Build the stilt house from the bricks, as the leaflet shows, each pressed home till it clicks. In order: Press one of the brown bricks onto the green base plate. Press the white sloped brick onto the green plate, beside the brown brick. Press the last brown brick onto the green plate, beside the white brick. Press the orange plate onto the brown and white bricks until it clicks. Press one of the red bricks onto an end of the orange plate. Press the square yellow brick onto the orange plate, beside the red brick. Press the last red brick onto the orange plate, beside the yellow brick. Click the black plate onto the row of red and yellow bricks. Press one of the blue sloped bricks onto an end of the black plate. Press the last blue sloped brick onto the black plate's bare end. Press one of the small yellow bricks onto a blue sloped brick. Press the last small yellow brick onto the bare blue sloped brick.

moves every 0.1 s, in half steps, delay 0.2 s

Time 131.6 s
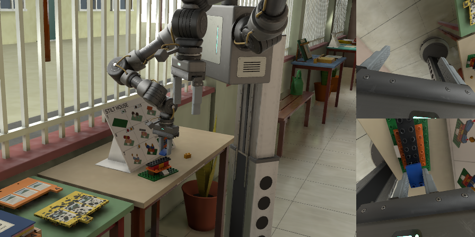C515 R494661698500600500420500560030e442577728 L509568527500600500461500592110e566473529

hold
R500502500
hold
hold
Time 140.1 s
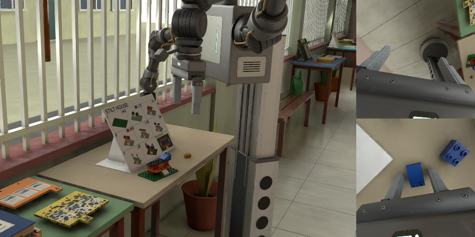C515 R466680815500600500441500581054e481549812 L509568527500600500461500592110e566473529

R500500500500500500460
R500500500500500500460
R500500500500500500464
hold
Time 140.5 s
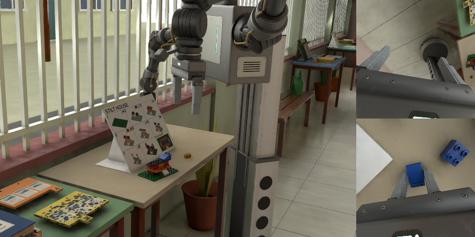C515 R466681815500600500441500581031e481549812 L509568527500600500461500592110e566473529

hold
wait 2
R503476501500506500500
R509454507500512500500
R532442521500524500500
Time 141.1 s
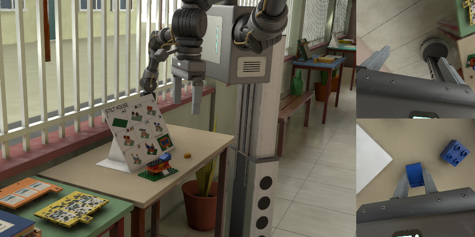C515 R467679815500600500442500582030e481548812 L509568527500600500461500592110e566473529

R558446533500534500500
R574456544500538500500
R580468550498538501500
R584480553498538501500
